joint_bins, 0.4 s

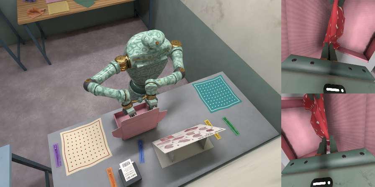R joints 115 68 -81 111 -120 91 -77, 573 -314 997, 48 18 -86, 87 1 49, 11. L joints 108 -19 -72 62 94 -110 20, 568 -194 995, 47 -18 -86, -88 0 -48, 2. Torso joints 195. Base. Camera 1017 -471 2039, -50 22 -84, 39 92 1

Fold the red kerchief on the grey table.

149 121 131 116 134 162 111 15 147 120 142 109 155 109 129 1 128 128 128 128
